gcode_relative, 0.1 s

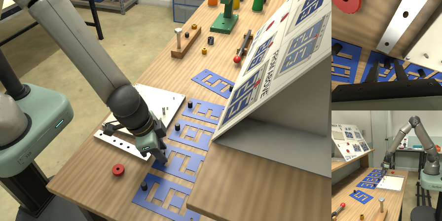R 525 124 21, 29 16 -94, -48 88 0, 35. Base. Camera 745 -244 600, -34 63 -70, 91 42 -6

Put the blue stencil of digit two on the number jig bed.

G91 G1 X0.0 Y0.0 Z0.0 A0.0 B0.0 C0.0 S0.0
